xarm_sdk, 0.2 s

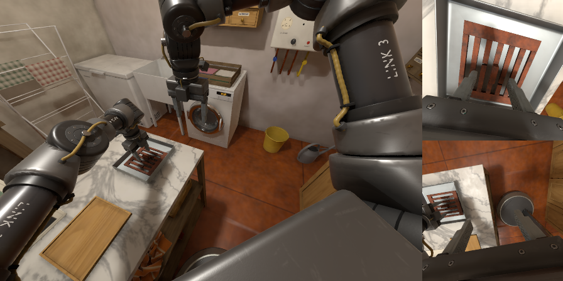R 510 -119 350, 0 0 -100, -65 -76 0, 80. L 685 119 61, 0 0 -100, 72 -70 0, 58. Base. Head -23 46. Camera 125 -31 632, 64 -27 -72, -38 -92 0
right.set_servo_cartesian([510.4, -119.2, 350.4, -179.9, 0.1, -40.7])
right.set_gripper_position(618)
left.set_servo_cartesian([685.1, 119.1, 60.6, 179.9, -0.2, 45.8])
left.set_gripper_position(450)
base.move(0.0, 0.0, 0.0)
head.move(-22.5, 45.9)

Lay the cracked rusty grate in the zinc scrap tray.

right.set_servo_cartesian([510.0, -118.8, 350.5, -179.9, 0.0, -40.7])
left.set_servo_cartesian([666.5, 131.1, 102.4, 180.1, 0.0, 45.7])
left.set_gripper_position(616)
head.move(-22.4, 45.9)
